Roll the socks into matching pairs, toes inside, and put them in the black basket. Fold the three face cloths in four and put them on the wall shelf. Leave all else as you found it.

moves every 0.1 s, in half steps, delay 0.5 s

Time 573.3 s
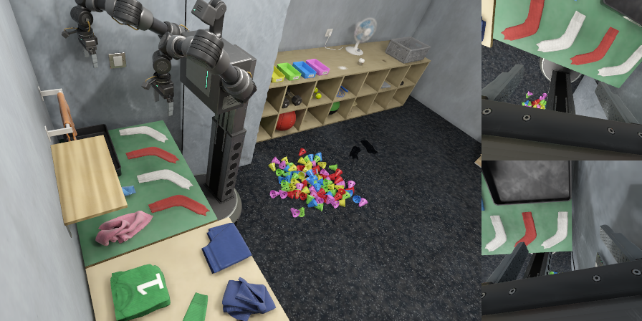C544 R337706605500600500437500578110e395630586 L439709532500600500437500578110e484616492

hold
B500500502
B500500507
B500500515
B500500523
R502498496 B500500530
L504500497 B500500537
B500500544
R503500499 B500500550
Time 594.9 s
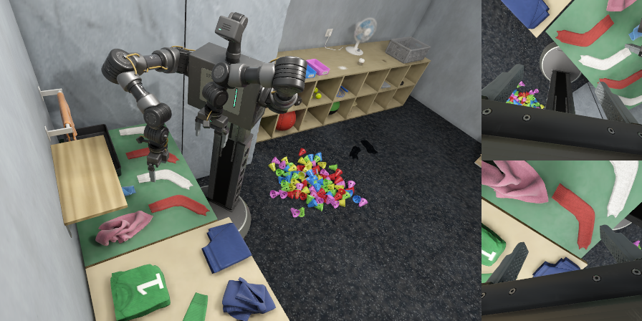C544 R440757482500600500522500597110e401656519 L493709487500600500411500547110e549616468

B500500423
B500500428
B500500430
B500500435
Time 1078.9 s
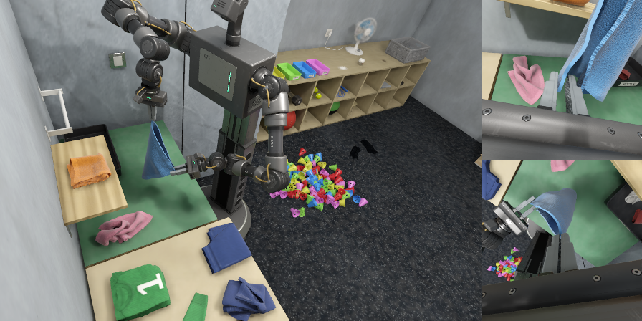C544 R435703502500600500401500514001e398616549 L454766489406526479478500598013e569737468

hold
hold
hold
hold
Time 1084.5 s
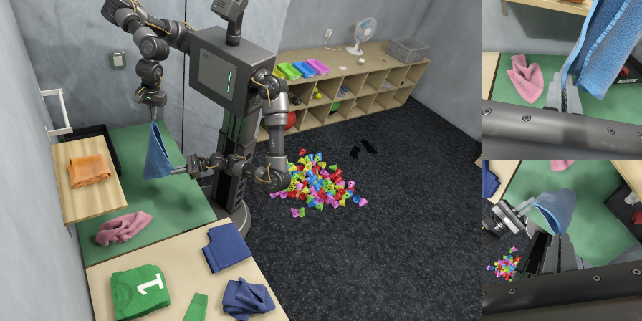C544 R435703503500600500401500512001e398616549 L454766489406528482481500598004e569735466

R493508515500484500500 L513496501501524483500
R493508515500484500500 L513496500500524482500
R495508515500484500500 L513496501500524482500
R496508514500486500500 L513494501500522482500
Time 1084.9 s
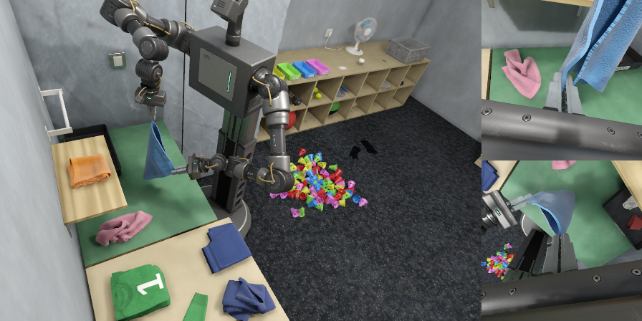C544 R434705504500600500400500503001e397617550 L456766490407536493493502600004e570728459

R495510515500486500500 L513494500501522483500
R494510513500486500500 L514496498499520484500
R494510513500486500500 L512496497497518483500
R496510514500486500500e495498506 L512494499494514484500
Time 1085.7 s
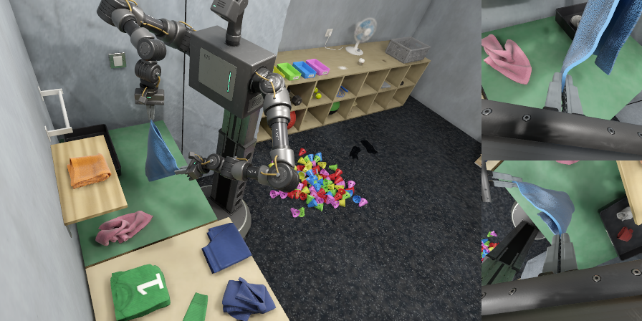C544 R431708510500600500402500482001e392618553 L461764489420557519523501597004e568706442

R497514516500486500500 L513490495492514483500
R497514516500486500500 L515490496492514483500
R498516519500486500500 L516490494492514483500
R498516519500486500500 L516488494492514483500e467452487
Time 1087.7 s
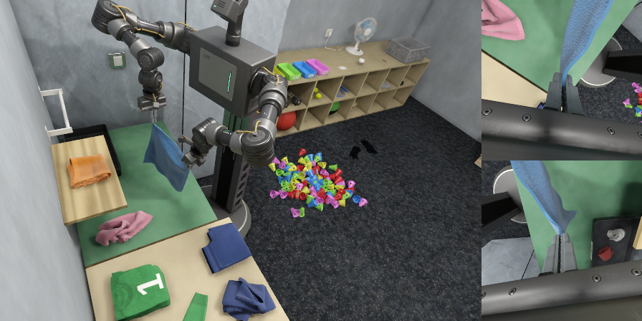C544 R429726526500600500421500439001e384628556 L476751485476595518562501579004e535664433

R504518511500492500500 L509484500489504486500
R501514507500494500500 L507488499492504489500
R503510504500496500500 L505492498494502493500
hold
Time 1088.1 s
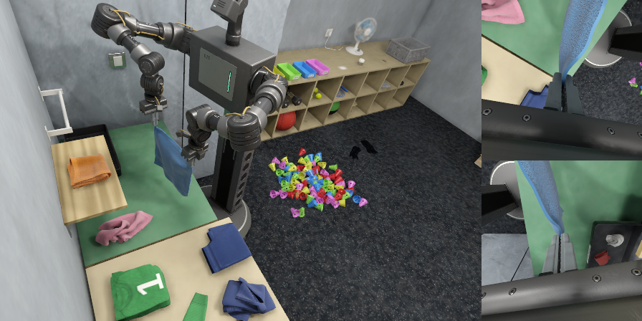C544 R430731529500600500427500431001e383631555 L478746485490599507566501575004e522653437

R502500501
L502500501
hold
hold
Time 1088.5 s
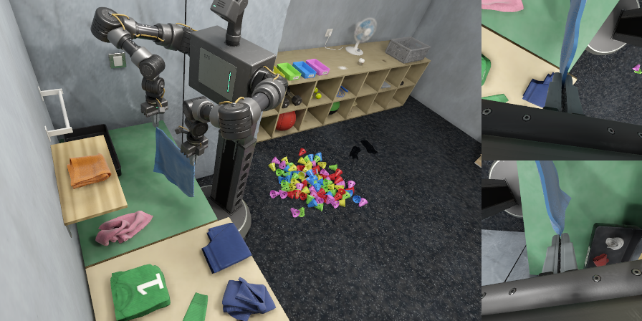C544 R431735530500600500431500428001e383635554 L480743485499600501568500573004e514647441

hold
hold
hold
hold
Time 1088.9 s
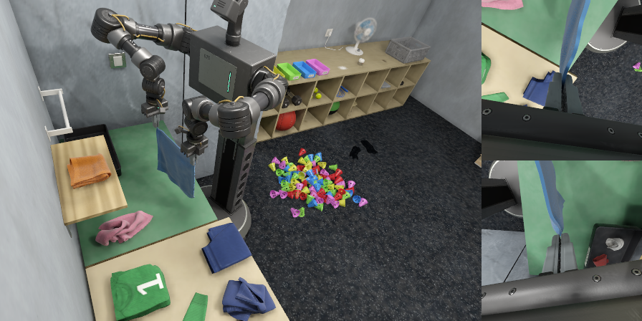C544 R431735531500600500431500427001e383635554 L480743484500600500568500573004e513646442

hold
hold
hold
hold
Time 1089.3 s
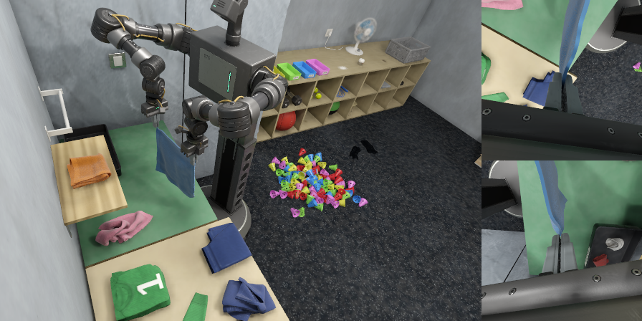C544 R431735531500600500431500427001e383635554 L480743484500600500568500573004e513646442

hold
hold
hold
hold
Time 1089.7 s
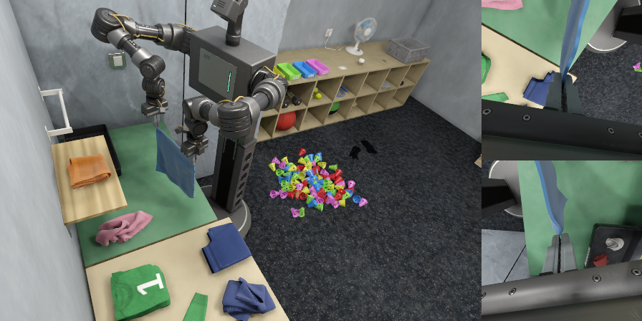C544 R431735531500600500431500427001e383635554 L480743484500600500568500573004e513646442

hold
hold
hold
hold
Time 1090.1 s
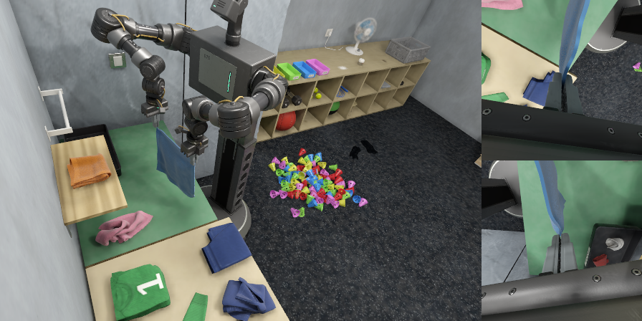C544 R431735531500600500431500427001e383635554 L480743484500600500568500573004e513646442

hold
hold
hold
hold
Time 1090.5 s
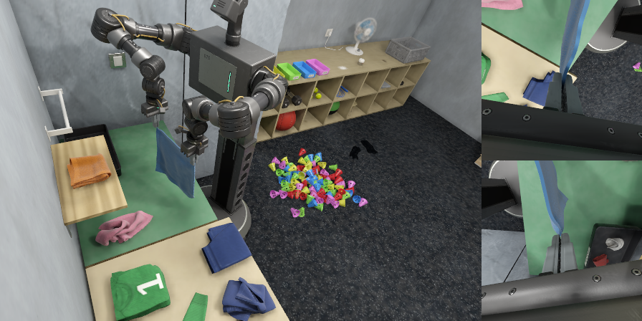C544 R431735531500600500431500427001e383635554 L480743484500600500568500573004e513646442

hold
hold
hold
hold
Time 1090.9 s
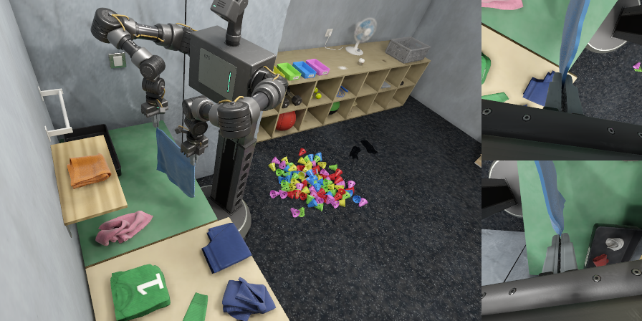C544 R431735531500600500431500427001e383635554 L480743484500600500568500573004e513646442

hold
hold
hold
R501504507 L504504506503500499500
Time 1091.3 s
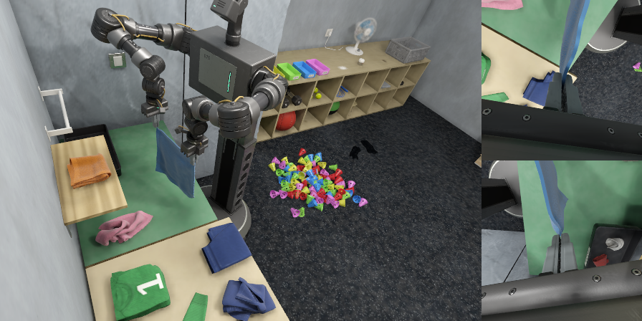C544 R431735531500600500431500427001e383635554 L480743484500600500568500573004e513646442

R507510514 L508510515504500495500
R510520527503498499500 L513520528509500491500
R514528535 L518526537512500488500
R515536543504500497500 L521534545515500487500
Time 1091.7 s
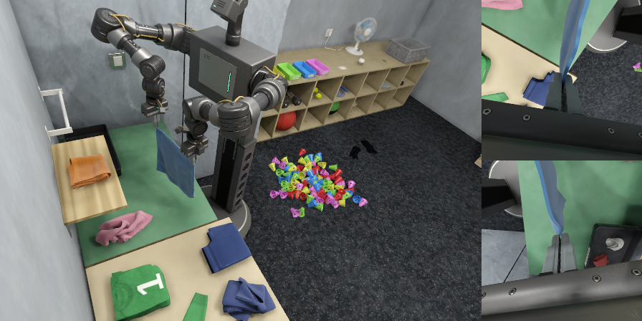C544 R431735531500600500431500427001e383635554 L480743484500600500568500573004e513646442

R517540543504500495500 L523540546516500485500
R516542541504500495500 L523544546516500485500
R516544536504500497500 L519544540512500488500
R511544525504500497500 L513542528508500493500
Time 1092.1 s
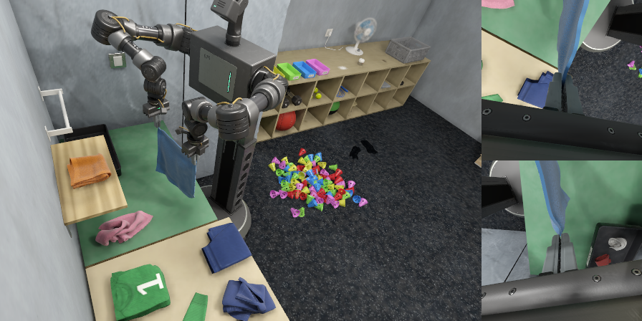C544 R432738534501600501432501427001e383637553 L482746488504600504568494573004e512648442

R506544516e499544493 L508542515504500495500e490536507
R498542504500500500500e501536494 L501542503e494530504
R494542495498500504500 L494542495
R489542486496500505500 L488542488
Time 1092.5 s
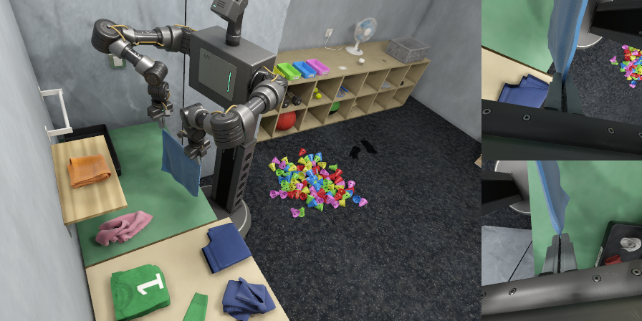C544 R435746542503600503432504427001e382645551 L486754497513598515567480572004e509657443

R485544484496500505500 L484544482
R482544481494500504500 L482544481
R481542480494500504500 L481542480
R479540479493500506500 L479540479
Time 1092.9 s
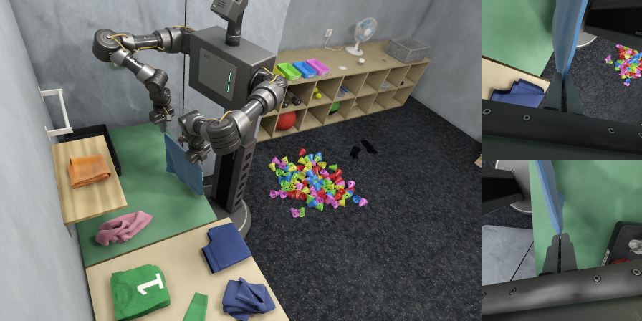C544 R436755545504600504432505427001e381654549 L488762500516597517566476571004e507665444

R478540476495500506500 L476540476499500502500
R475540473495500506500 L475540473498500504500
R471538471495500506500 L472538469496500505500
R469536468493500506500 L470538466496500505500
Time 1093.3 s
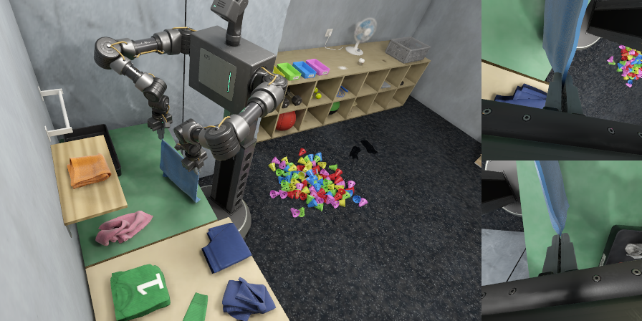C544 R434762542501600501431502427001e381662549 L485770497516597517566476571004e506672444

R467536467493498506500 L466538464494500504500e486512511
R467536467493498506500 L466536464493500506500
R466536464493500506500 L464536463493500506500
R466536464493500506500e501516503 L466536464495500506500
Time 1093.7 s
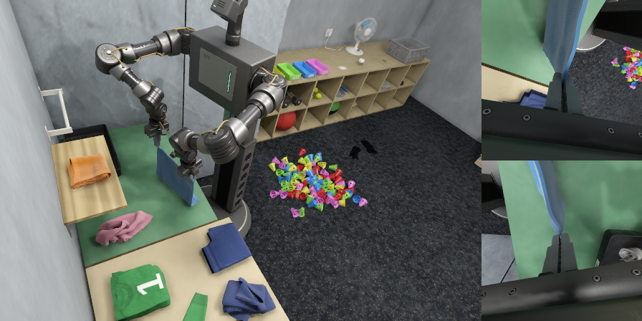C544 R429772536497600497431496427001e381669550 L480779491515597517567477571004e506677445

R469534463493500506500e502516501 L466536464495500506500
R467534462495500506500e502528505 L463536461495500506500
R463536461495500506500e496544518 L462536458493500506500
R458538458493500506500 L457536456
